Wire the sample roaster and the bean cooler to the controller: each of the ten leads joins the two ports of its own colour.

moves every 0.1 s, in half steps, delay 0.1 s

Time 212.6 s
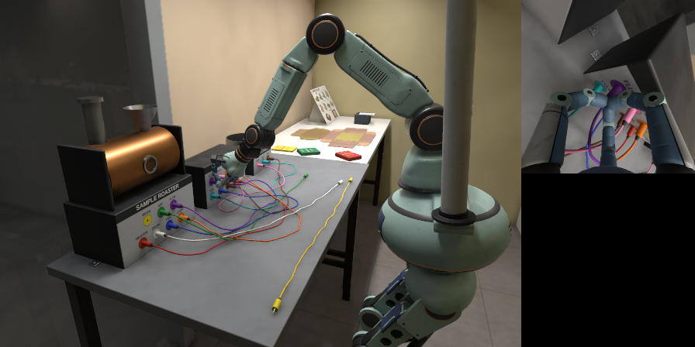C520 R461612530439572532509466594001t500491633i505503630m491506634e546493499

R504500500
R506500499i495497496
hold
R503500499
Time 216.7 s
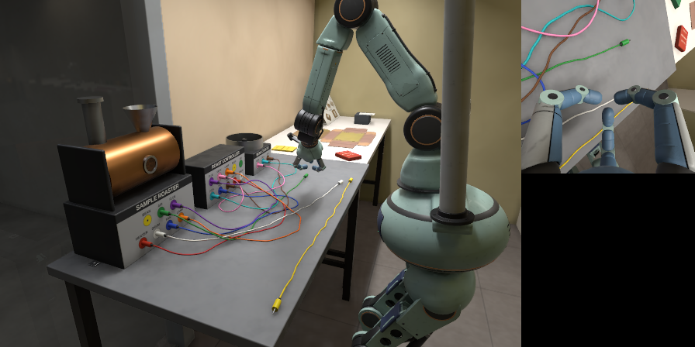C520 R551609561518580558596472509020t500482633i516509632m484509633e567478509

R569528540498536499500
R567530541498536499500
R564534541497536498500
R554534535497532501500
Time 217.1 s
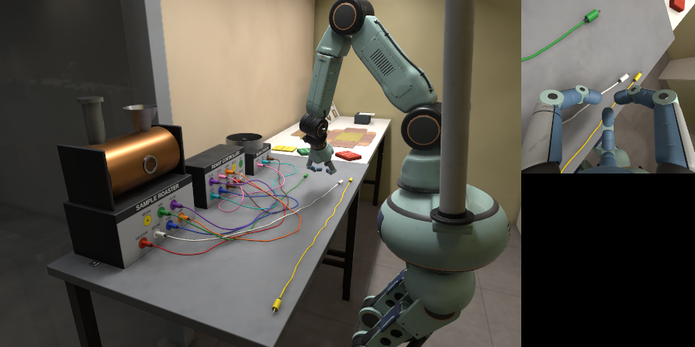C520 R567616569533580550594471484020t500482633i516509632m484509633e566483520

R539530525498524499500
R521522516498514499500
R509512508500508500500
R505504503
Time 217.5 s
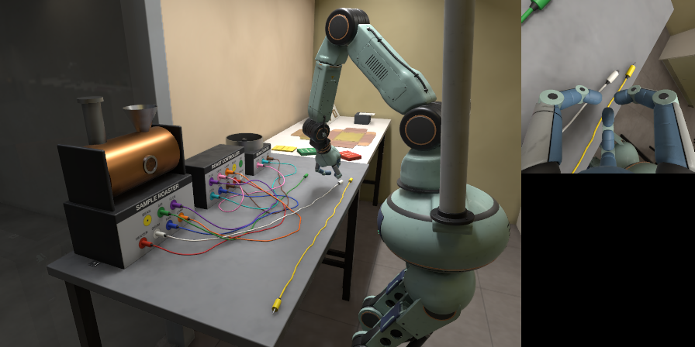C520 R574622574541581542591471469020t500482633i516509632m484509633e566488526

hold
R500500500
hold
hold
R516524515
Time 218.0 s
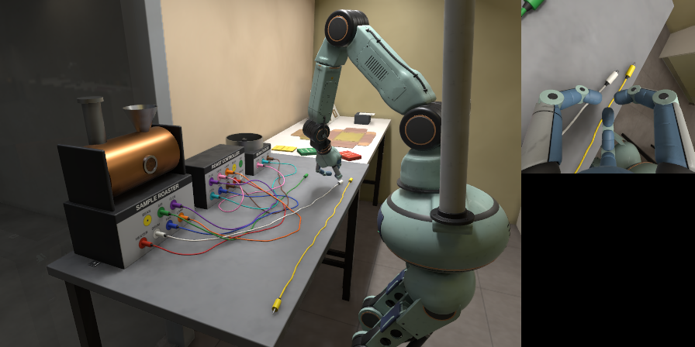C520 R575622574541581542590471468020t500482633i516509632m484509633e566488526

R533546531
R531552529
R520546520
R511534509500500500500
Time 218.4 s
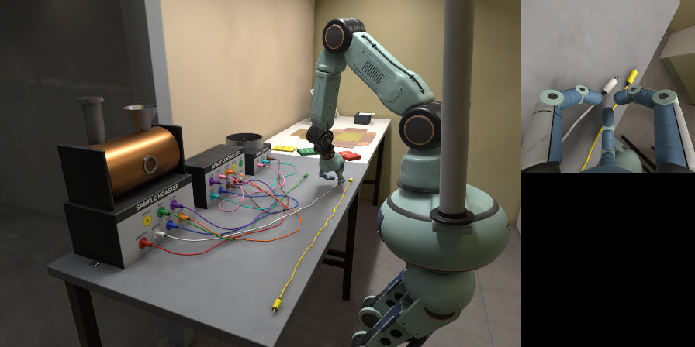C520 R580631580541581542590471468020t500482633i516509632m484509633e565496535

R505522503t500505500i496498500m504498500
R502512501
R500508500t500505500i496498500m504498500
Rt500504500i496498500m504497500
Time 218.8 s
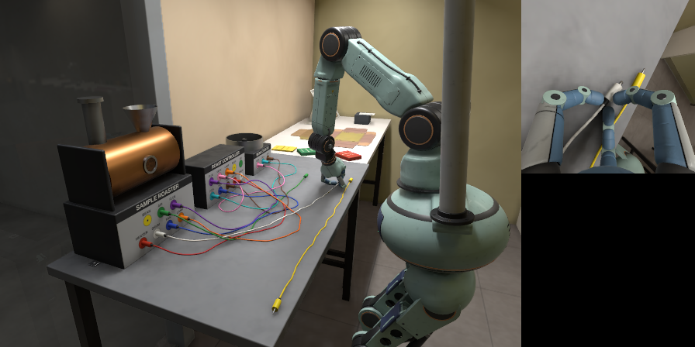C520 R581635581541581542590471468013t500486632i513507632m488508632e564498537

R500506500t500504500i500500501m503497500
Rt500499500m503497500
Rm504497500
Rm504497500
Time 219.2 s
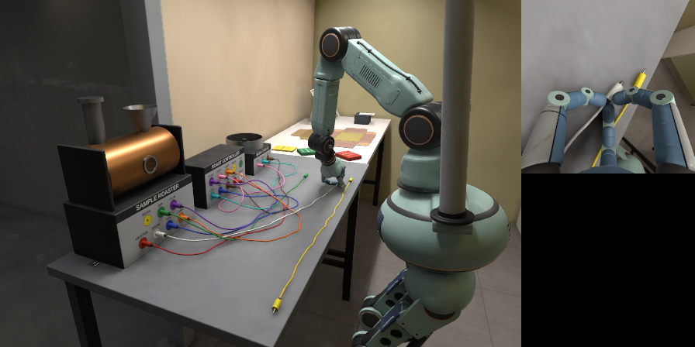C520 R581635581541581542590471468009t500488633i514508632m492506632e564499537

Rt500502499i497499499m501499498
R499502502t500504498i495498497m503498496
R496486502502500501500
R491466503504498505500
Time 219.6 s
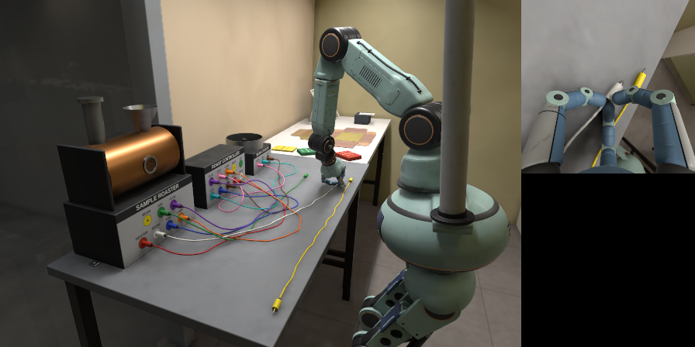C520 R581635581541581542590471468007t500489632i512507631m493505632e564498536

R480452506506486506500t500503499i497499499m504497497
R470450509507472507500t500504498i497499499m504496496
R461456513507466507500m505496496
R453460515506464506500t500504498i498499500m505495496
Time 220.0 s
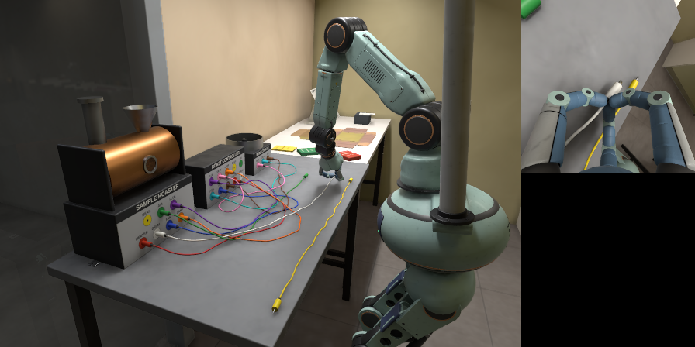C520 R576625583530580551595477480003t500490632i508505629m493506632e568489530

R448466514506464506500
R446470513506464506500
R444474514506464506500
R440476512506464506500
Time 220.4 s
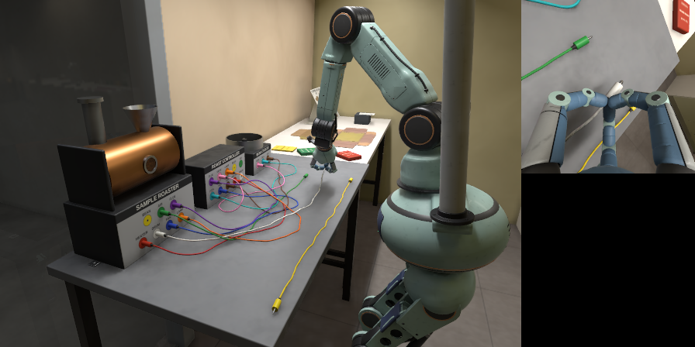C520 R565619585514579559598481502003t500490632i508504629m493506632e570485526

R439480506504464505500t500506497i498499499m507494495
R437482505502464504500t500505497m506494495
R434486503502462504500
R433488500502462504500t500505497m507494495
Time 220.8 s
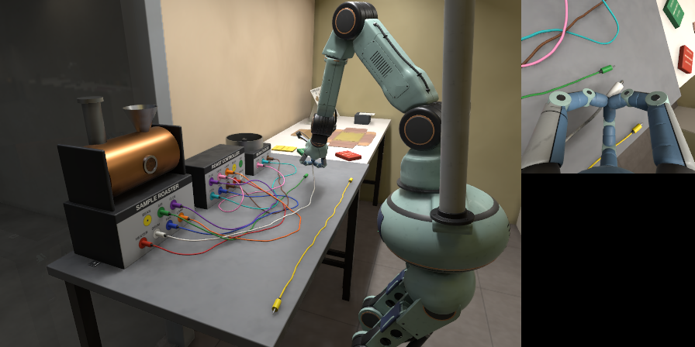C520 R550614587493578563594484531002t500491632i507504629m493506633e571482523

R434492496502462504500t500506497i497498499m508494494
R436494492502462501500t500507496i496498498m508493493
R437498488500462500500i495497497m509492492
R436500485500462500500t500507495
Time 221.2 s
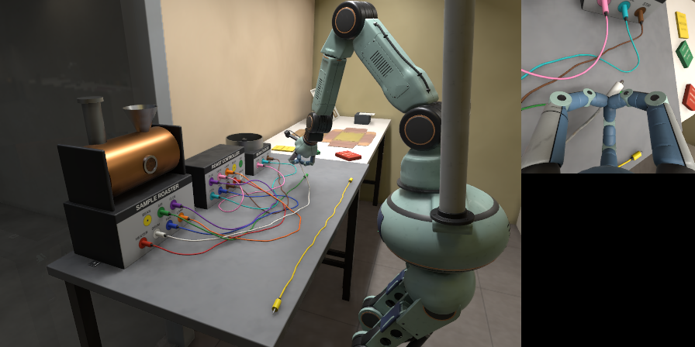C520 R535612586475577559582484556001t500491633i507504629m493506633e570483523

R438504482501462498500
R439506480501462498500
R441510481501464498500
R442514479500464496500
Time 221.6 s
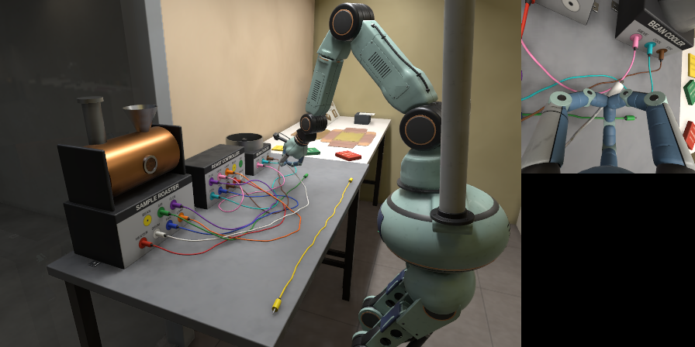C520 R521613581460577550563483576001t500491633i507503629m493506633e567485523

R439520480502462494500t500505497i498499499m507493495
R440522483503462495500m507493494
R440528485504464493500t500507496i497499498m508493493
R442532491505464492500i495498497m509492492
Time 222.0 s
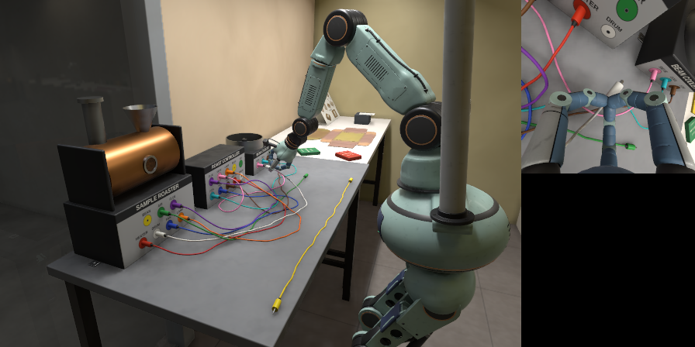C520 R508618577451578539539479590001t500491633i507503630m493506633e562490525

R442536498507464493500t500506496i498499498m507493494
R445534508509468494500i497499498m508493494
R456528510509474494500t500507496i496498498m509492493
R470520509508480495500t500506496i497499498m508493493
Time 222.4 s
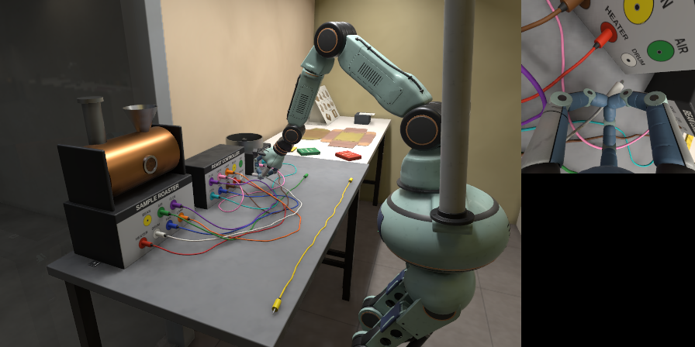C520 R495625577447579531514472595001t500491633i507503630m494506634e557498529

R481510507506488499500
R491502503i497499498m508493494
R496498502
R499500502
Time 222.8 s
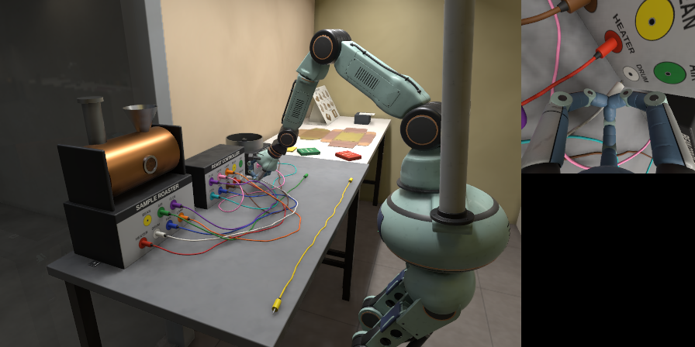C520 R491627578446579530507469595001t500491633i507504630m494507634e555500530

hold
hold
hold
R485498505498506499500
